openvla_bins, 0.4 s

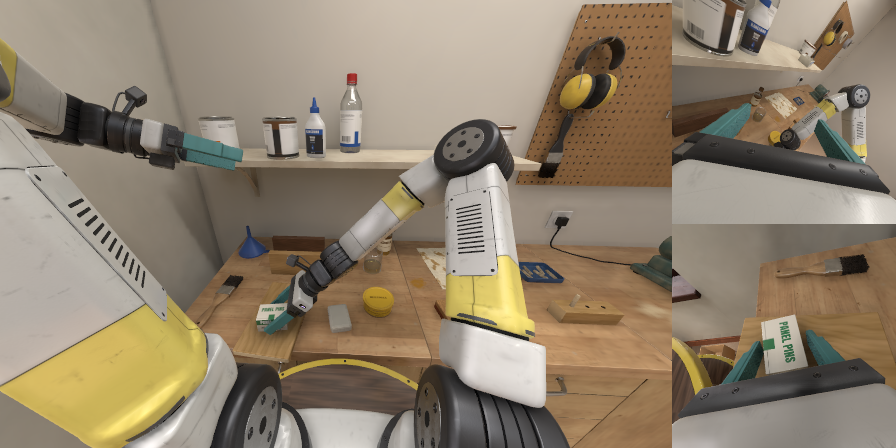R -177 259 631, -71 65 27, -7 -45 89, 74. L -226 -139 488, 85 12 52, 51 7 -86, 110. Camera 562, 0 -89 -45

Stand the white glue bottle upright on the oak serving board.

131 119 124 128 128 128 172 128 128 128 128 128 128 255
